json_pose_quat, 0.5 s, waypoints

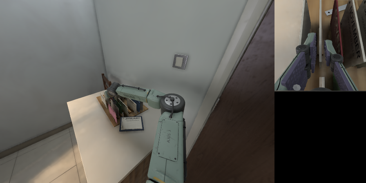R 848 398 111, 51 56 -65, 74 -68 0, 14. Base. Camera 245 18 553, 85 17 -50, 20 -98 0
{"arm": {"position": [0.848, 0.398, 0.111], "rotation": [0.169, -0.833, -0.365, -0.380], "gripper": 0.014}, "base": [0.000, 0.000, 0.000]}

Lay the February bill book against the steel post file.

{"arm": {"position": [0.851, 0.400, 0.105], "rotation": [0.168, -0.832, -0.365, -0.382], "gripper": 0.000}}
